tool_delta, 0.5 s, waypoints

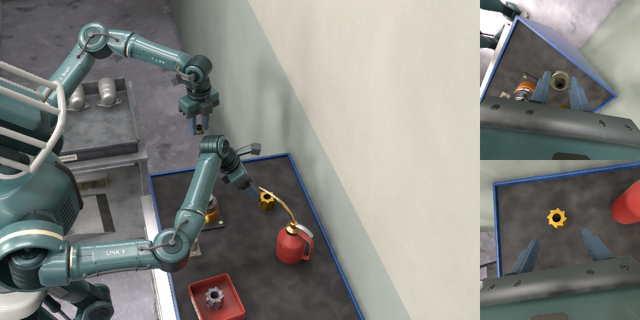R 63 1248 1203, 47 86 19, 38 0 -92, 75. L -87 1184 1370, -1 100 0, 78 1 63, 32. Base. Camera 1366, 2 69 72, 100 -3 0

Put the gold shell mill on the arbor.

R510494570501501498500 L500500500500500500492
